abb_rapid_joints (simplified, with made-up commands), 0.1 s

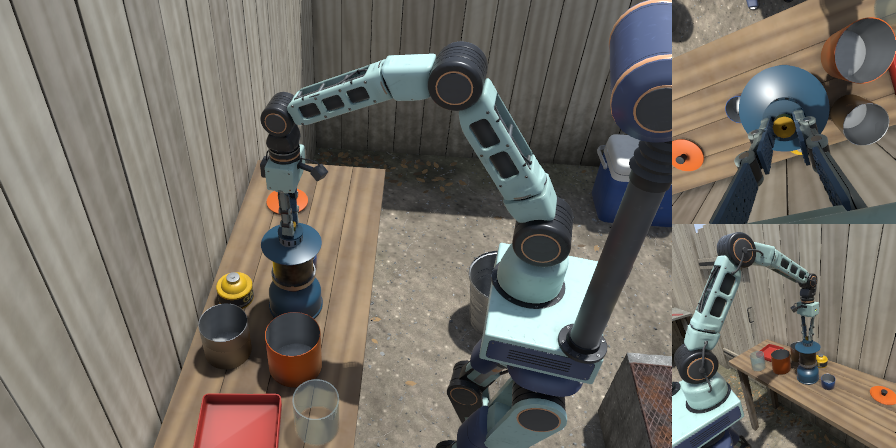R joints 1 29 2 89 -1 63 -4, 556 0 282, -1 0 -100, -8 100 0, 26. Torso joints 419. Base. Camera 147 981 1236, 22 -71 -67, -96 -29 -1
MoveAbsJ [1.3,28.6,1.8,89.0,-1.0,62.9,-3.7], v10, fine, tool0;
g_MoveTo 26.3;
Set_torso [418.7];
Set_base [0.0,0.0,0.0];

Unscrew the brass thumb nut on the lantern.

MoveAbsJ [5.3,28.6,7.4,89.3,-3.9,62.4,-28.2], v300, fine, tool0;
g_MoveTo 20.5;
